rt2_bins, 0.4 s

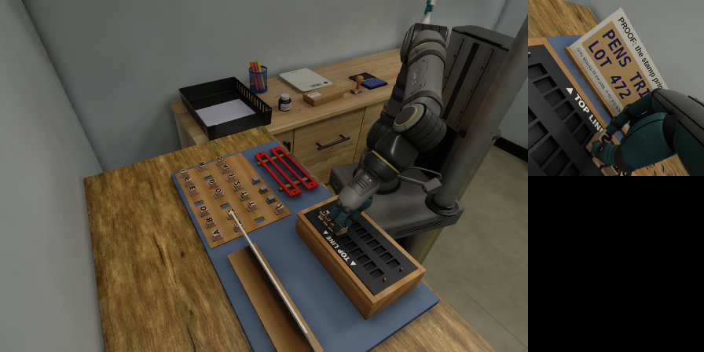R 365 289 108, 13 -11 -98, 95 30 9, 0, tips 19 27 104, 17 51 105, 4 28 69. Base. Camera 601 609 550, -19 -73 -65, -96 27 -1

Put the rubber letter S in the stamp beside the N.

0 128 129 126 131 131 129 255 128 128 128 128 128 128 128 128 128 128 128 128
